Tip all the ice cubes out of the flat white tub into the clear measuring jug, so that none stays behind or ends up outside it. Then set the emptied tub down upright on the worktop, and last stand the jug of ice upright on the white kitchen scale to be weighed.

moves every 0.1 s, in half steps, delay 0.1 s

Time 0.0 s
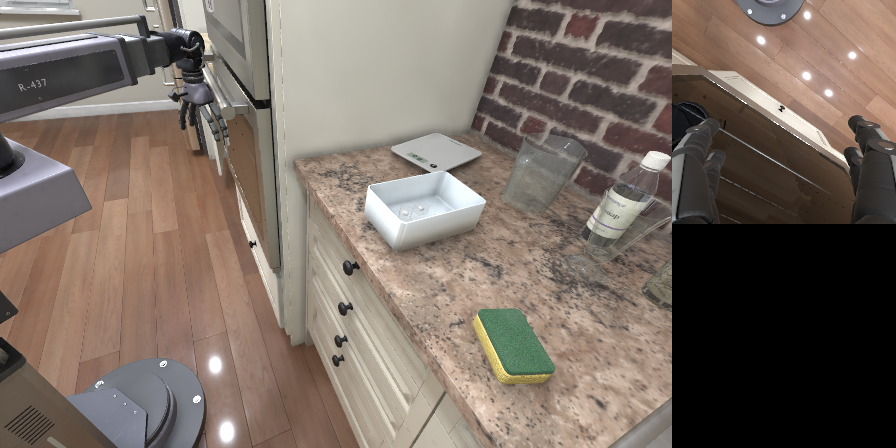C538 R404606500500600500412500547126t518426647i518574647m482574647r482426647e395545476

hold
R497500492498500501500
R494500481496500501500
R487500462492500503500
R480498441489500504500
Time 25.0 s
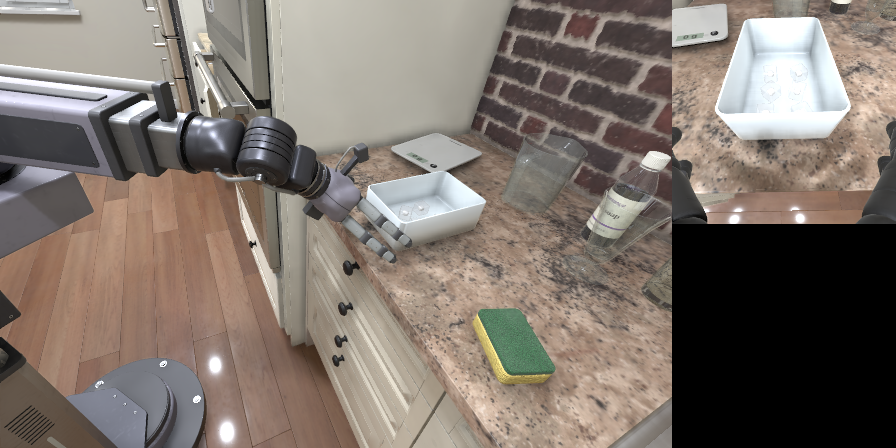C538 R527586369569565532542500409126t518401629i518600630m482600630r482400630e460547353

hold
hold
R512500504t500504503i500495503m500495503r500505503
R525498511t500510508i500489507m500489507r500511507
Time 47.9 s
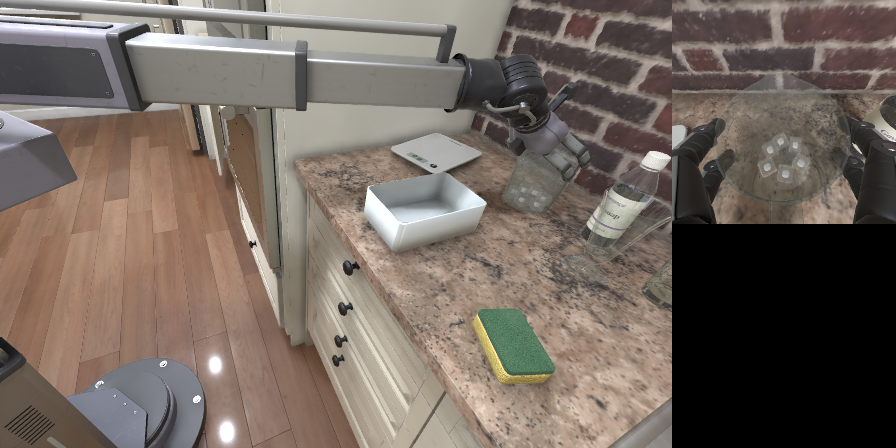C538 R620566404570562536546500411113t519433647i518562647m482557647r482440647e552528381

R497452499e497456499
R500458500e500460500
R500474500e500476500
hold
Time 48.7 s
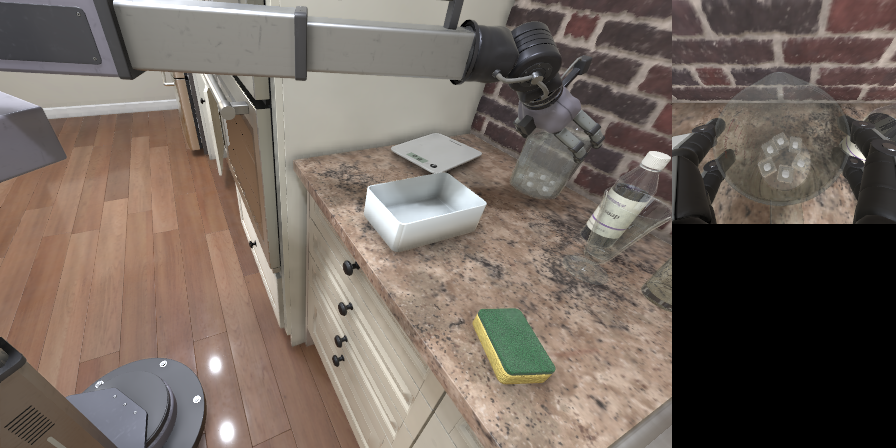C538 R620556404570562536546500411113t519433647i518562647m482557647r482440647e552518381

R486500545500484500500
R479500564500476500500
R472500579500468500500
R467500585500464500500
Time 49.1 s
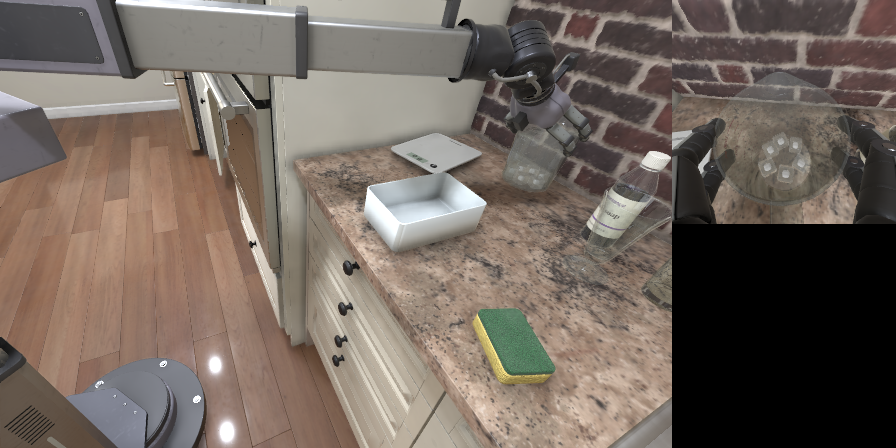C538 R617556415564562545558500418113t519433647i518562647m482557647r482440647e552518386

R461498585500462500500
R458498584500462500500
R455498579500464500500
R452498575500464500500
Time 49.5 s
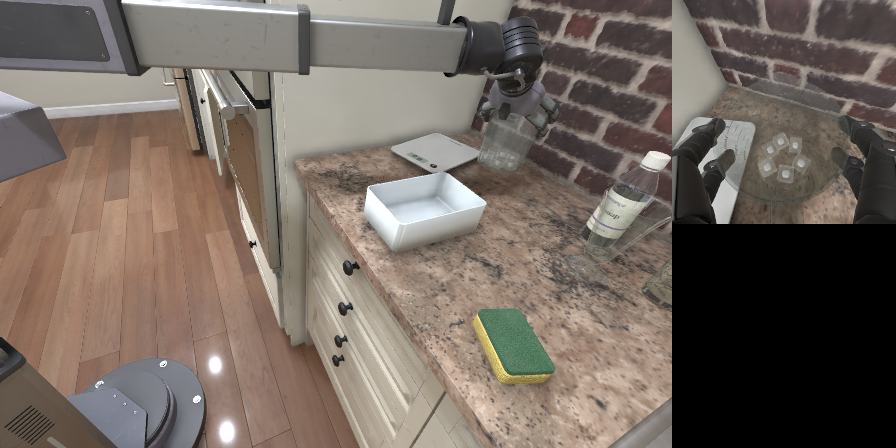C538 R609556432552562559575500434113t519433647i518562647m482557647r482440647e552518392

R448498570502462499500
R447498568501462502500
R446500560501464502500
R446500554500466500500
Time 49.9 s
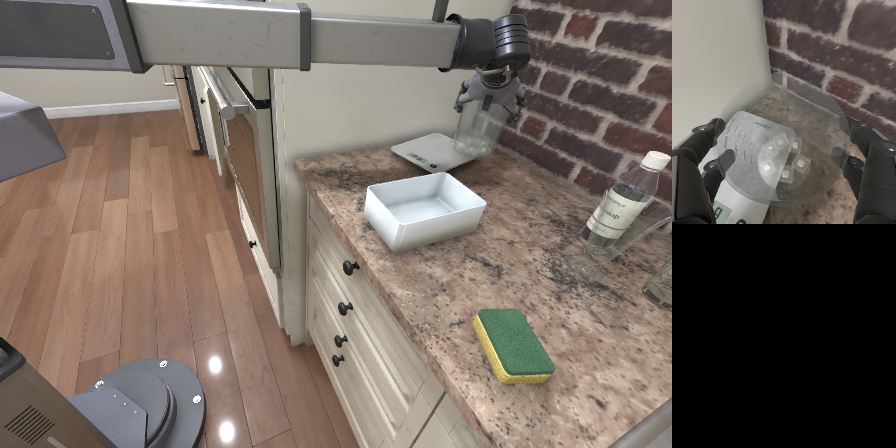C538 R598556447534562571590500457113t519433647i518562647m482557647r482440647e552518400

R453498543500470500500
R461498534500474500500
R473500522500482500500
R485500511500490500500
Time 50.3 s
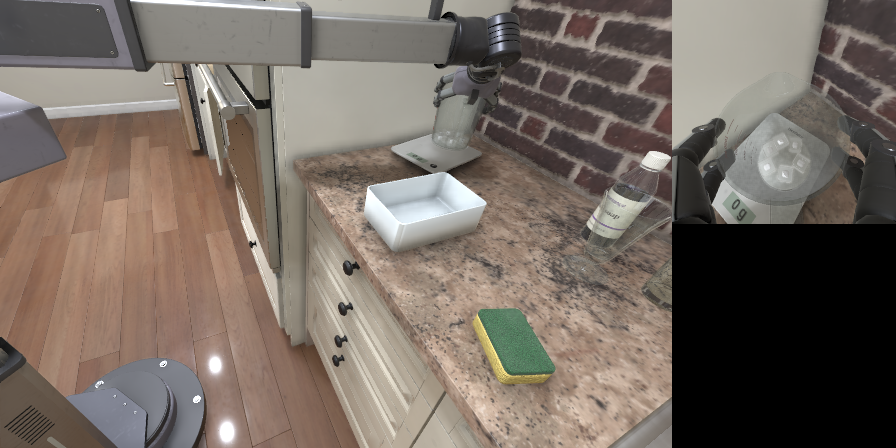C538 R587556457518562577598500478113t519433647i518562647m482557647r482440647e552518405

R494498506
hold
hold
R499500498
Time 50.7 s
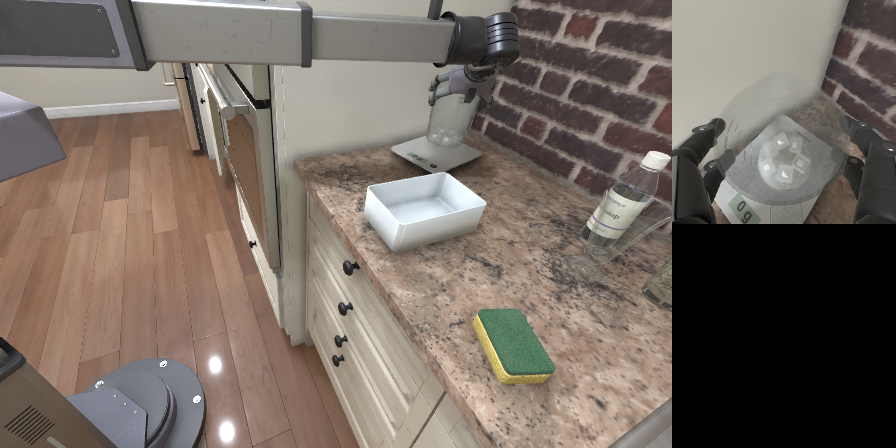C538 R585556459514562577598500482113t519433647i518562647m482557647r482440647e552518407

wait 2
R500504500
R500516500e500518500
R500528500e500530500
R500532500e499532498
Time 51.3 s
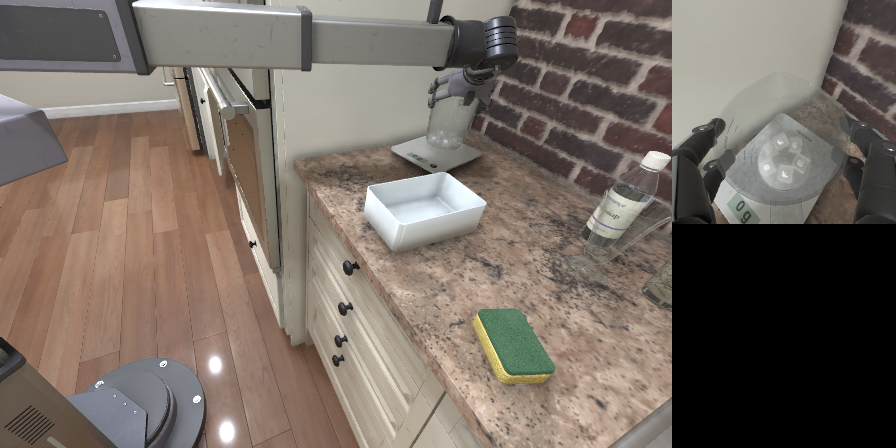C538 R585559459514562577598500482113t519433647i518562647m482557647r482440647e552521407

R500522500e500524500
Rt500519503i500469500m500471500
hold
hold
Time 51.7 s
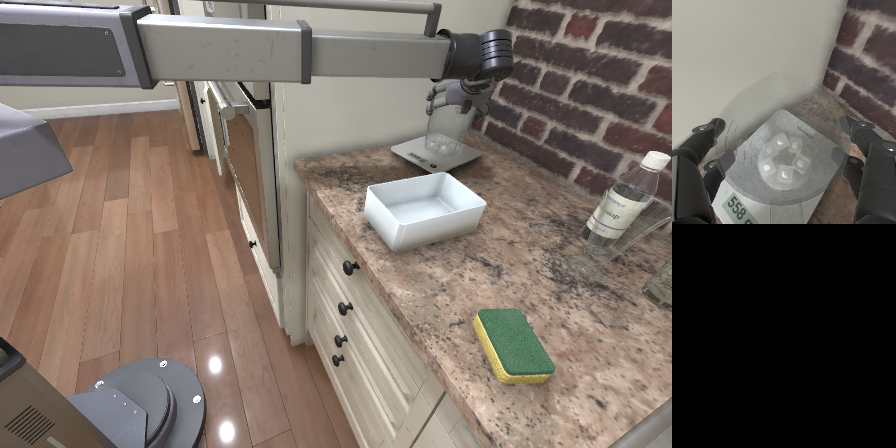C538 R585562459514562577598500482113t519433647i518562647m482557647r482440647e552524407

hold
hold
R499500498t500509502i500484502m500485501r500515501
Rt500499500i500500501m500500501r500500501
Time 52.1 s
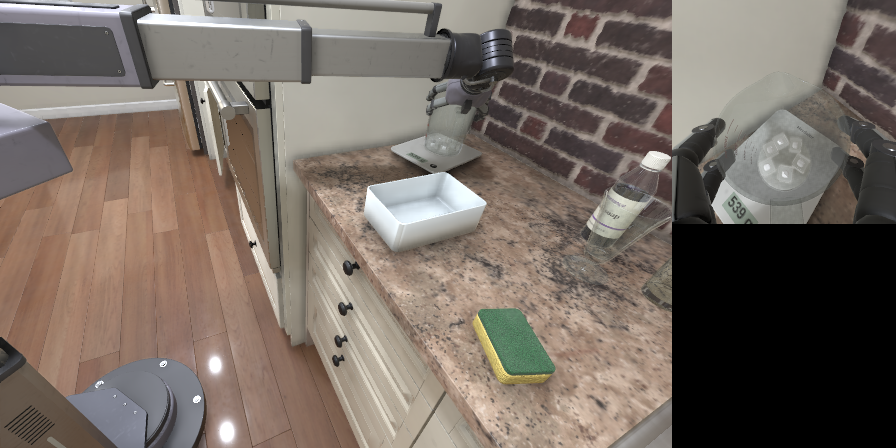C538 R585562459514562577598500482113t519433647i518562647m482557647r482440647e552524407

R499500496i500501500m500501500r500499500
R499500496t500499500i500501500m500501500r500499500
R499500496t500499500i500501500m500501500r500498500
R499500496t500498500i500502500m500502500r500498500
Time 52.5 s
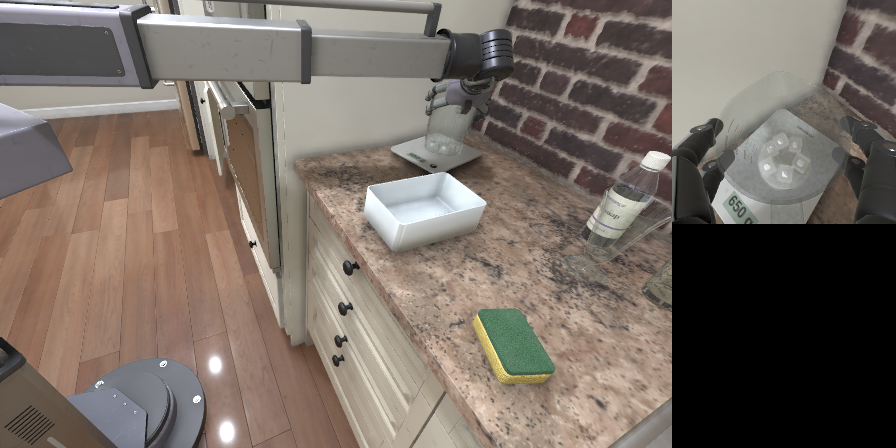C538 R585562458514562577598500482119t519430646i518565647m482560647r482437647e552524406

Rt500494500i500508500m500513500r500491500
R499500496t500490497i500513498m500517498r500486498
R500500494t500486493i500515494m500519494r500483494
R499500490t500484490i500516491m500517491r500483491
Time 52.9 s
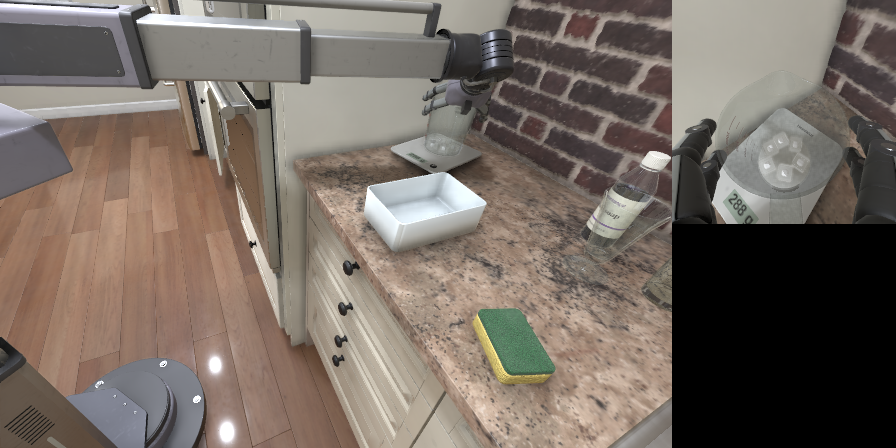C538 R585562458514562577598500482126t519420643i518578645m482577645r482423645e552524405

R495500472t499485489i500515489m500516489r500484489
R492500450t499493494i500511492m500511492
R488500432
R486500427
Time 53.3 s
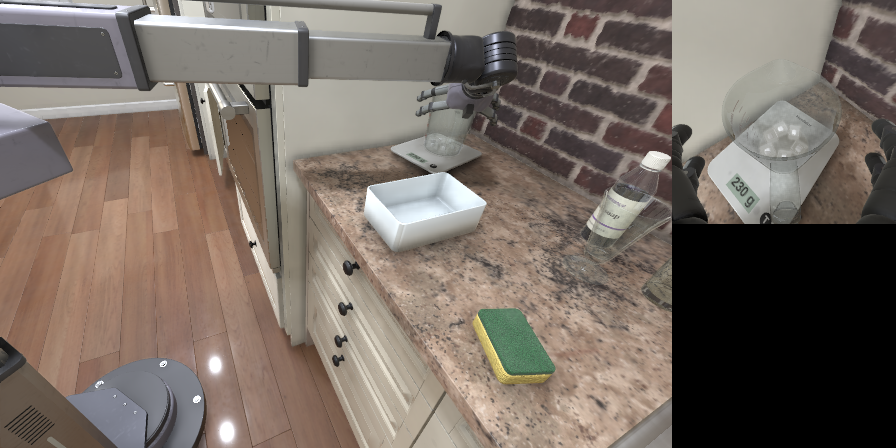C538 R584562450514562577598500482126t518406634i518592635m482592635r482409635e551524400

R485500423
R487500424
R489500430
R489500442
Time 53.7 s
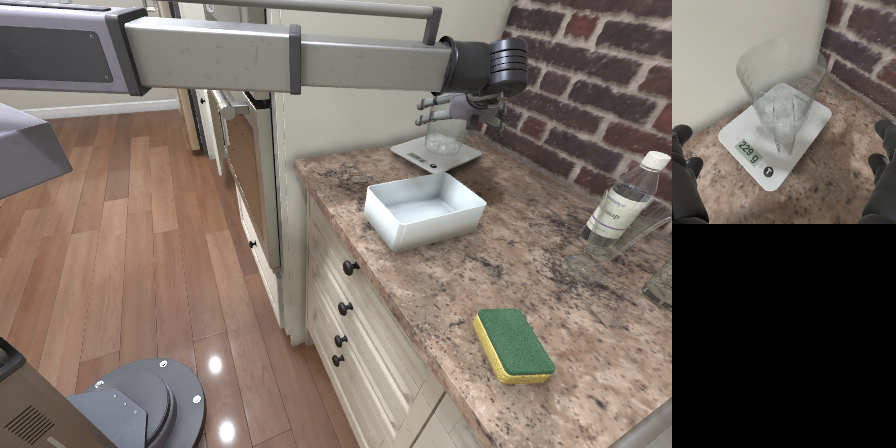C538 R581562434514562577598500482126t518407634i518592634m482593634r482409635e547524386

R492500458
R495500474
R498502488
hold
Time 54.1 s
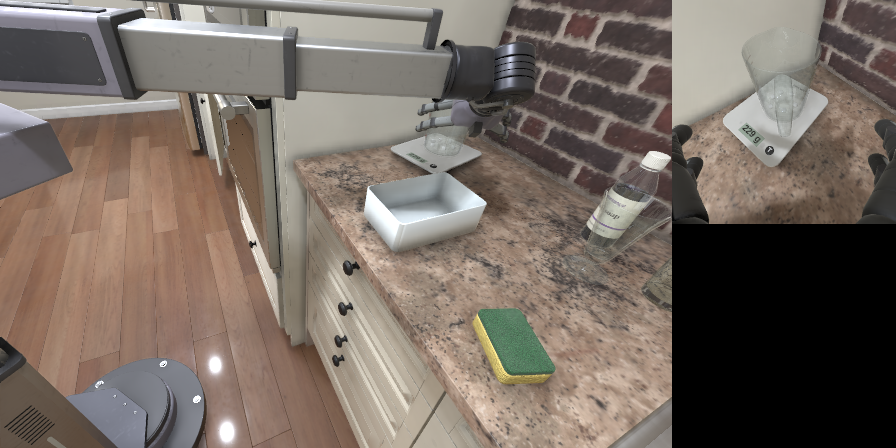C538 R579562426514562577598500482126t518407634i518592634m482593634r482409635e546524377

hold
hold
hold
R500500500
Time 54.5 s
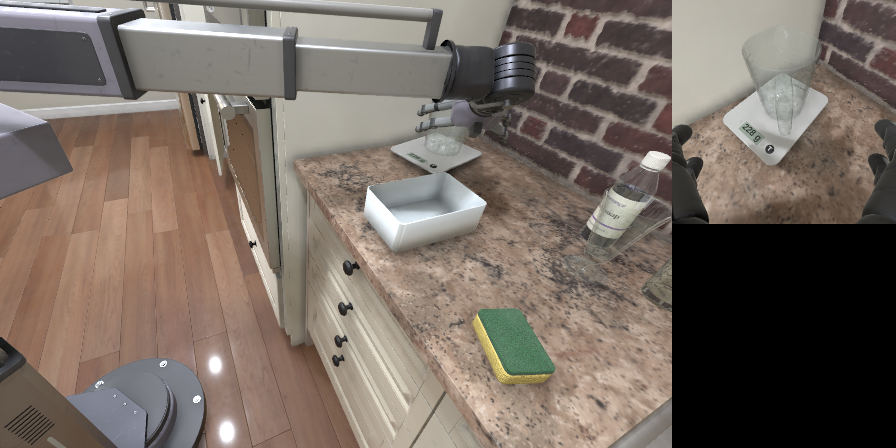C538 R579562426514562577598500482126t518407634i518592634m482593634r482409635e545524377

hold
hold
hold
hold
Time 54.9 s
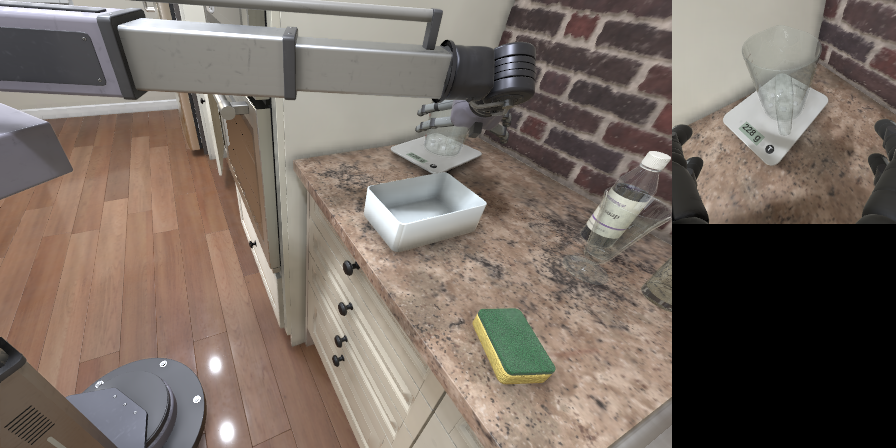C538 R579562426514562577598500482126t518407634i518592634m482593634r482409635e545524377

done
